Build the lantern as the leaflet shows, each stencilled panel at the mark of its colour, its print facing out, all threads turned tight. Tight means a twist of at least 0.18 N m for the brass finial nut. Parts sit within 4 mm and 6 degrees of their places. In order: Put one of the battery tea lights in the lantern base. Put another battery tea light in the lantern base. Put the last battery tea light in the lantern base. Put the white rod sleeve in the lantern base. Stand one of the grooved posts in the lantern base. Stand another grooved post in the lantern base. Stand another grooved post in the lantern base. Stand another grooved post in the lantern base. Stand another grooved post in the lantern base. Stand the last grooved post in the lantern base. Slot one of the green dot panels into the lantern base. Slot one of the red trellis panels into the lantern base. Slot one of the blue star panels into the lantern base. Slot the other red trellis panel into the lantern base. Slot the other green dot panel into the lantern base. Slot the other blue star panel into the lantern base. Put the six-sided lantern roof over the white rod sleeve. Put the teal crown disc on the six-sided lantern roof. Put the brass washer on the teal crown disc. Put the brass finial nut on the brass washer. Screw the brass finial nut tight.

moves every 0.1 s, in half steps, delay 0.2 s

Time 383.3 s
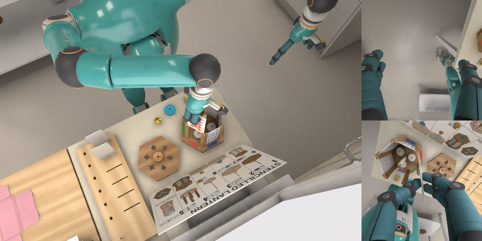C569 R506685322494600496445494417000t500492645i512507647m488508646e435632330 L590697383499600500411500454126t500575645i512426647m488426647e579654455

R500512500
R500510500
R500506500
R500504500
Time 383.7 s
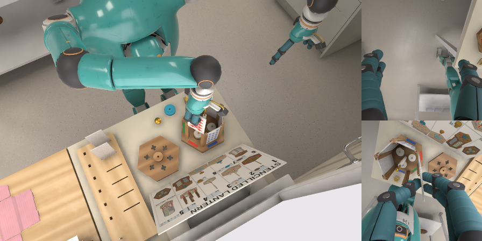C569 R506687322494600496445494417000t500492645i512507647m488508646e435633329 L590697383499600500411500454126t500575645i512426647m488426647e579654455

R500504500
R500506500
R500510500
R500508500
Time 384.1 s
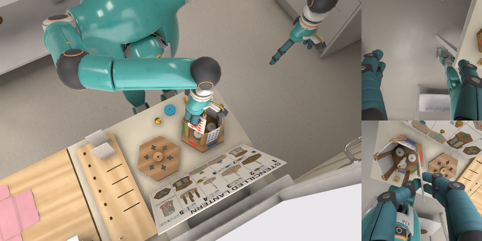C569 R506688322494600496445494417000t500492645i512507647m488508646e435634329 L590697383499600500411500454126t500575645i512426647m488426647e579654455

hold
R500500500
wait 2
R500514500
R500532500e501506496
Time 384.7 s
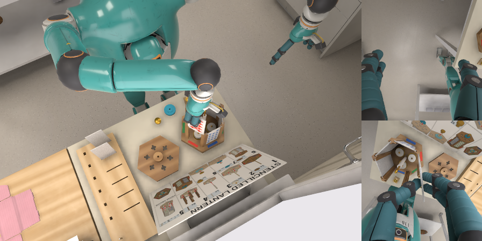C569 R506690322494600496445494417000t500492645i512507647m488508646e435634329 L590697383499600500411500454126t500575645i512426647m488426647e579654455

R500550500e502512493
R500560500
R500568500
R500572500
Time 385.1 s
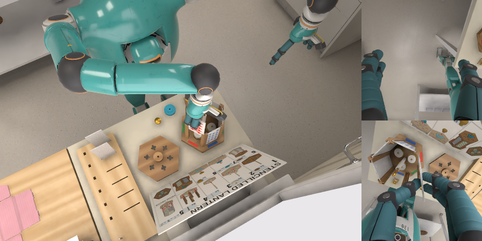C569 R506698322494600496445494417000t500492645i512507647m488508646e435637327 L590697383499600500411500454126t500575645i512426647m488426647e579654455

R500572500
R500568500i500494498m500493497
R501556502
R500544500
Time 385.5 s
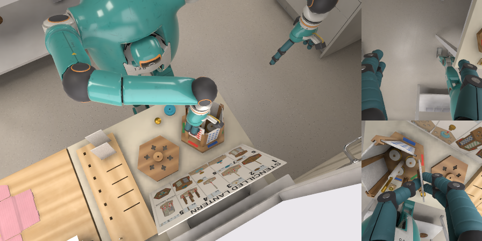C569 R506714322494600496445494417000t500492645i512507647m488508646e436644324 L590697383499600500411500454126t500575645i512426647m488426647e579654455

R500530500
R500516500
R500506500
hold
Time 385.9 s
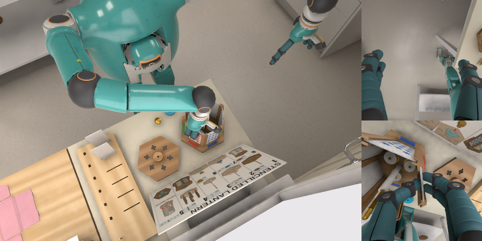C569 R507722322494600496445494417000t500492645i512507647m488508646e437648323 L590697383499600500411500454126t500575645i512426647m488426647e579654455

R500502500
hold
Rt500506498i500495498m500495498
Rt500502499i500498499m500498499
Rt500499500i500501500m500501500
Rt500498500i500502500m500502500
Rt500497500i500504500m500503500
Rt500496500i500504500m500504500
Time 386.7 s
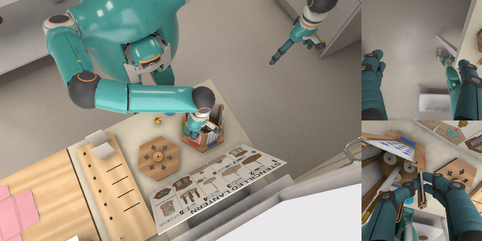C569 R507722322494600496445494417001t500491645i512508647m488509646e437648323 L590697383499600500411500454126t500575645i512426647m488426647e579654455

Rt500490500i500511500m500510500
Rt500491500
Rt500493500
hold
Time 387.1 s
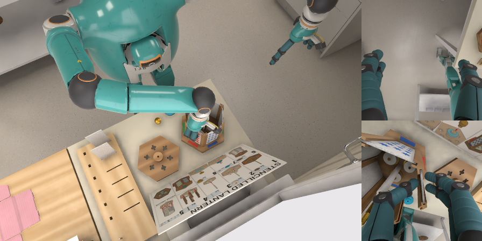C569 R507723322494600496445494417018t500482646i512517647m488517646e437648323 L590697383499600500411500454126t500575645i512426647m488426647e579654455

hold
hold
R500496500
R500482500
R497466499500502500500
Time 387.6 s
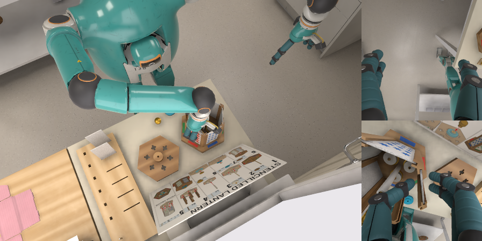C569 R507723322494600496445494417024t500479646i512520647m488520646e437648323 L590697383499600500411500454126t500575645i512426647m488426647e579654455

R482448497500512500500t500499500e480466504
R462438493502526499500e460454500
R427450487501546497500
R395470485501564497500
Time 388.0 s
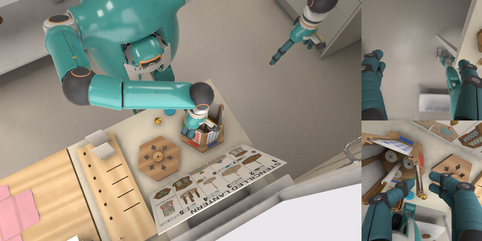C569 R504714322494600497439494421024t500479646i512520647m488520646e434644323 L590697383499600500411500454126t500575645i512426647m488426647e579654455

R381482483503574497500
R381492481503580497500t500501500
R385498481501582497500e385474502
R388498485501584497500
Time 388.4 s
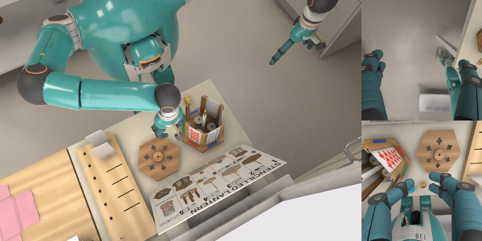C569 R478707317497600500406497467025t500478646i512520647m488520646e406633319 L589697383499600500411500454126t500575645i512426647m488426647e579654455

R390498484499584498500
R388502483499582498500
R386504483497582497500
R384506484497582499500e389508535
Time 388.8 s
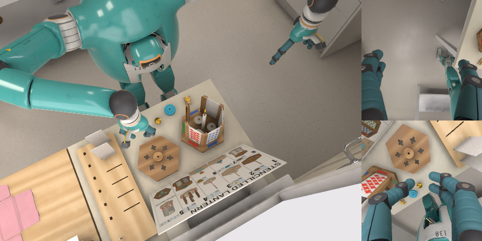C569 R453707314501600501404501529024t500479645i512520647m488520646e381631323 L590697383499600500411500454126t500575645i512426647m488426647e579654455

R388512485497576499500
R397520484497566499500
R419534488498550501500
R443538491499538503500
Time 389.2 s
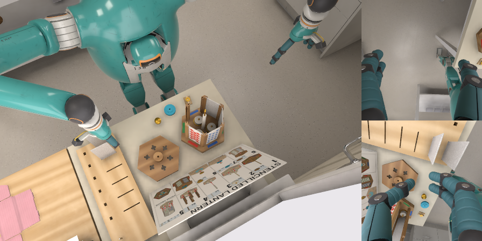C569 R429710310503600497436504577024t500479645i512520647m488520646e357635331 L589697383499600501411500454126t500575645i512426647m488426647e579653455

R469536495501524502500
R489528497500512500500
R497514499
R500504500
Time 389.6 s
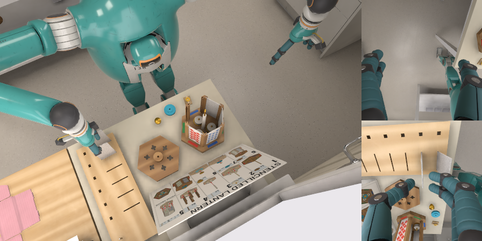C569 R420718308502600496453504588024t500479645i512520647m488520646e350640333 L590697383499600500411500454126t500575645i512426647m488426647e579654455

hold
hold
R500510500t500501500i500498499m500499500
R501520502498500501500t500505498i500495498m500497499
R499530503t500501500i500498500m500499500
